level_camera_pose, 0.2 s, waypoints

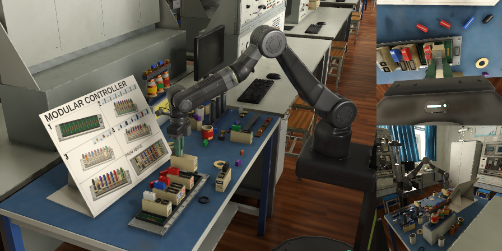R -41 739 1401, 0 100 0, 42 0 91, 15. Base. Camera 886, 0 41 91, 100 1 0
R490685600500600500542500591015 B500500500

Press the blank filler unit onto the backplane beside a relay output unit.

R490696600500600500543500590000
